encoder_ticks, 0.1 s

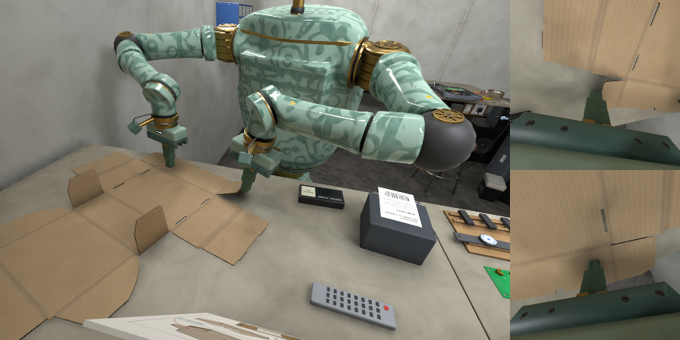R joints 96 51 -102 125 105 -95 101, 412 -201 15, 1 -2 -100, 6 -100 2, 0. L joints 91 34 -92 124 105 -93 121, 397 69 45, 1 -18 -98, 6 -98 18, 0. Torso joints 240. Base. Camera 818 360 414, -72 -46 -53, -57 82 6
3140,2623,885,3466,3237,971,3197,0,3085,2438,1005,3456,3244,984,3427,0,240,0,0,2048

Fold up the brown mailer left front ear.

3134,2622,885,3464,3232,977,3195,0,3092,2410,1036,3446,3254,1016,3428,0,239,0,0,2048
